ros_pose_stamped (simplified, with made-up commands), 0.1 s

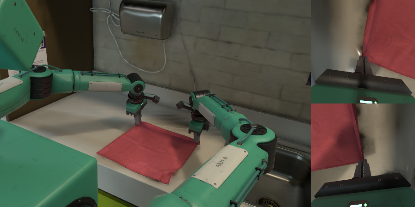R 822 -150 44, 25 1 -97, 97 0 25, 3. L 822 134 41, 26 1 -97, -97 0 -26, 3. Camera -78 -339 606, 83 36 -42, 43 -90 8
right_pose: {position: {x: 0.8224, y: -0.1499, z: 0.0437}, orientation: {x: 0.700, y: 0.702, z: 0.093, w: 0.086}}
right_gripper: {position: 0.0034}
left_pose: {position: {x: 0.8224, y: 0.1344, z: 0.0413}, orientation: {x: -0.701, y: 0.702, z: -0.089, w: 0.094}}
left_gripper: {position: 0.0034}

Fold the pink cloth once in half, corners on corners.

right_pose: {position: {x: 0.8492, y: -0.1499, z: 0.0315}, orientation: {x: 0.699, y: 0.700, z: 0.108, w: 0.101}}
right_gripper: {position: 0.0043}
left_pose: {position: {x: 0.8495, y: 0.1336, z: 0.0291}, orientation: {x: -0.699, y: 0.700, z: -0.104, w: 0.106}}
left_gripper: {position: 0.0048}
